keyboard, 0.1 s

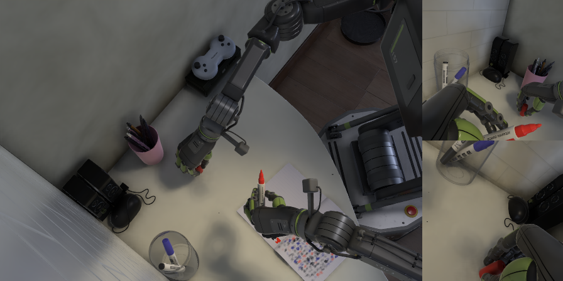R -148 1214 445, 0 100 1, -80 1 -60, 9, tips 15 40 125, 22 63 127, 4 64 127, -12 73 122, -27 75 110. L 8 1070 314, -20 70 69, 95 -2 30, 10, tips 12 -28 125, 28 -51 125, 9 -56 125, -10 -38 58, -21 -41 53. Camera 1259, -9 91 39, 100 10 0

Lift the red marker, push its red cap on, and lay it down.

R> d5 r14 w5 k2 e1 l1 x9 L> x10
